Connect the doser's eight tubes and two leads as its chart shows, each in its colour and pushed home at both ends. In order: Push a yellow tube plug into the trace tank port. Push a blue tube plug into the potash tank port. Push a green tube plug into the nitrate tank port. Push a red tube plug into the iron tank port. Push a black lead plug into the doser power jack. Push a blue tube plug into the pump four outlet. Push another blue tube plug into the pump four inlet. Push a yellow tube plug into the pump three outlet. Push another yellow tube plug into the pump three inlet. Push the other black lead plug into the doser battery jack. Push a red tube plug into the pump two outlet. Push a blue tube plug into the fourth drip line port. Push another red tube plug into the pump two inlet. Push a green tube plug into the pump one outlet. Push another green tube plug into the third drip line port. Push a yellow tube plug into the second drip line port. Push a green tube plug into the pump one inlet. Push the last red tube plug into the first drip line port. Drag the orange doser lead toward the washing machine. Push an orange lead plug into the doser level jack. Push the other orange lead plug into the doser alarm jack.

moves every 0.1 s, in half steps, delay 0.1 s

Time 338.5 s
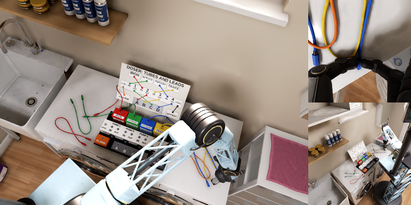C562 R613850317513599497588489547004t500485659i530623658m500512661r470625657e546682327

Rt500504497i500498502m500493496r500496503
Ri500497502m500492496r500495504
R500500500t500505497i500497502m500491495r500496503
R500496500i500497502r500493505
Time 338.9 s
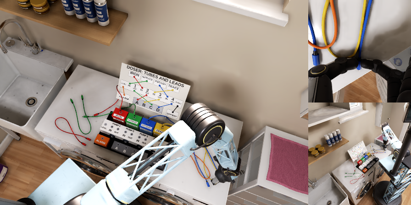C562 R613850317513599497588489547004t500485658i530620661m500512660r470620661e546682327

R500492500t500506497i500494505m500490495r500493505
R500486500i500493505m500489494r500494505
R500482500t500507496m500488494r500496503
R500478500m500488493r500496503
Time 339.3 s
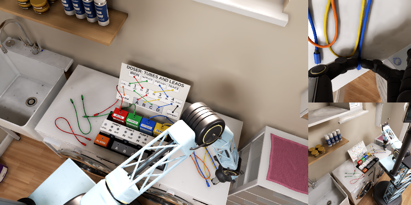C562 R613848317513599497588489547004t500485658i530613666m500512661r470613666e546681327

R498478499t500508495i500497502m500487492
R498486499i500497502m500486492r500497502
hold
Rt500509495i500497502m500485491r500497501
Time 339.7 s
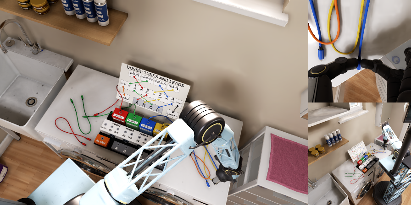C562 R613845316513599497588489547004t500485658i530609669m500512661r470609669e545677327

hold
R500496500t500510494i500497502m500484490r500497501
R500482500i500497502m500483489r500498502
R501462503t500511493i500497502m500482489r500498502
R499442506500508500500t500512493i500497502m500481488r500497502
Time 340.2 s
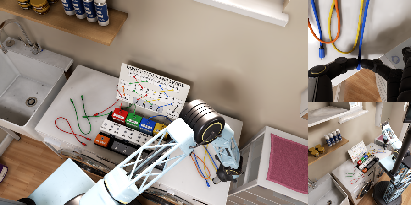C562 R613843317513599497588489547004t500485658i530606671m500512661r470606671e544676327

R496432511500516500500
R495426522500518500500t500513492i500498501m500480487r500497501e448464540
R495426529500520500500
R492426535499522502500t500514491i500498501m500479486r500497501
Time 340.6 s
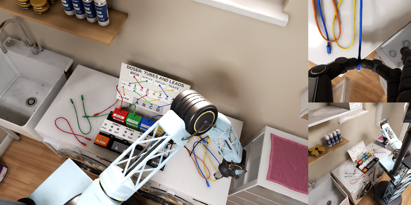C562 R612828320513599496592489538003t500485658i530603673m500512661r470602673e537668332

R492424535499522502500i500497501m500478485r500497501
R494424536500520500500
R492426535498520499500t500515490i500496501m500477484r500498502
R494426536497520501500e443482537
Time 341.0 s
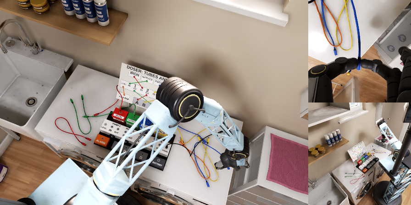C562 R610811328513599494597489521003t500485658i530599674m500512661r470599674e522659341

R494426536499520502500i500497502m500475484r500497502e445482533
R494426536500520500500
R492426535500522500500
R492426535499522502500
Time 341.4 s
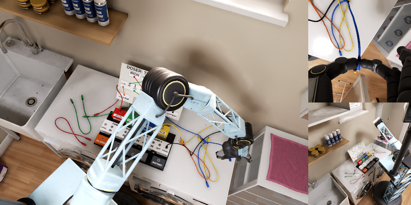C562 R609797334512599492599489508003t500485659i530596676m500511661r470596676e513656345

R492426535499520502500
R492426535500520500500e457484515
R492424535500520500500e458486513
R491426532499520502500e462486511
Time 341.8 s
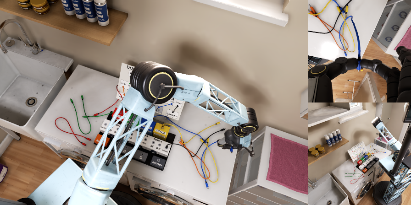C562 R607779342510599491599489490003t500485659i530596676m500511661r470596676e501650349

R494424531499520502500i500499500m500476483r500498500e468486508
R494424531500522500500
R494424531500522500500
R492424530499520502500
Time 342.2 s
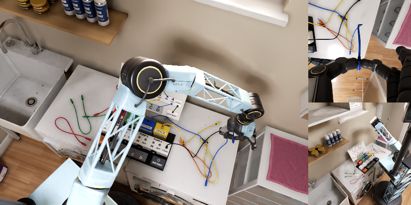C562 R606765348509599489597489477003t500485659i530595676m500511661r470594676e496648350

R494426531499520502500
R494424531500520500500e478490502
R492424530500520500500e480492503
R492424530500520500500e484492500
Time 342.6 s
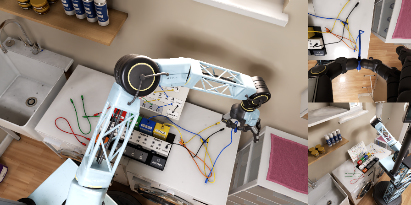C562 R604747355507599488591489461003t500485659i530595676m500511661r470594676e490644350

R495424529502520501500e489490499
R495424529502520501500
R493424528503522499500
R491426529505522498500
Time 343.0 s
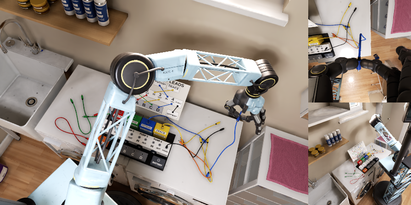C562 R603733360505599488585489449003t500485659i530595676m500511661r470594676e488642350

R492424527506520497500
R494428527505518496500
R495436525504516497500e490492497
R495450522503514499500
